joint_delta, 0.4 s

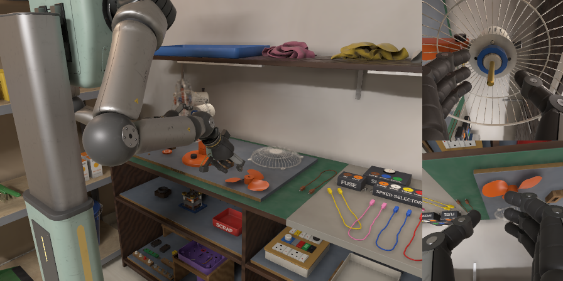R joints -47 22 -1 134 0 -47 -68, 350 -279 944, 65 0 -76, 0 100 0, 29, tips 0 -24 145, 23 23 147, 0 22 147, -23 23 147. L joints 10 25 -75 99 73 -14 -169, 530 96 1022, 100 1 -4, 4 -8 100, 56, tips 0 38 145, 23 -36 147, 0 -36 146, -23 -35 146. Torso joints 910. Base. Camera -455 -885 1369, 72 62 -31, 65 -76 -2

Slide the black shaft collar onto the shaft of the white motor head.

R501500499499500500499501t500500500i500500500m500500500r500500499 L451507487542532540463501t500500500i500500500m500499500r500500500 B500500500
